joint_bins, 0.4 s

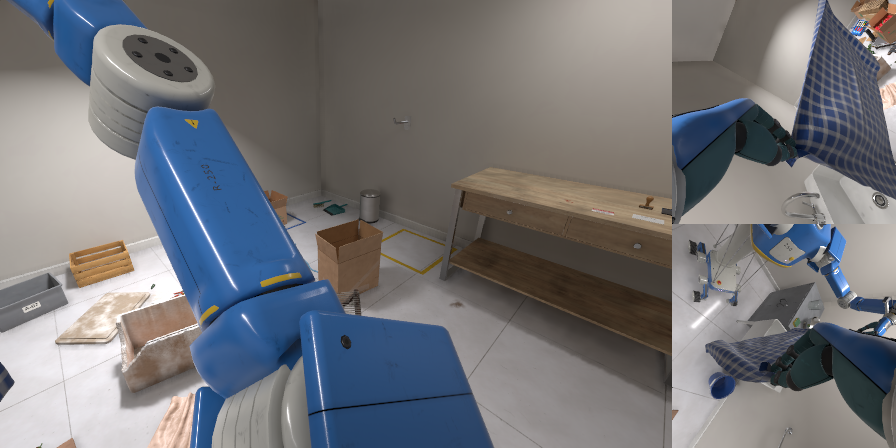R joints 129 69 -94 38 137 -115 -121, 561 -367 1536, 57 0 -82, -47 82 -33, 0, tips 14 36 126, 22 49 125, 4 51 126. L joints 90 61 -16 89 85 -101 -1, 543 209 1531, 34 0 -94, -66 71 -24, 0, tips 16 -40 125, 21 -52 126, 5 -52 125. Torso joints 722. Base. Head -86 25. Camera 61 -91 1546, 6 -90 -42, -100 -7 0

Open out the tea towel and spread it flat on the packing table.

128 128 128 130 128 129 129 0 128 128 128 128 128 128 128 128 128 127 128 128 128 128 128 127 0 128 128 128 128 128 128 128 128 128 128 128 128 128 128 128
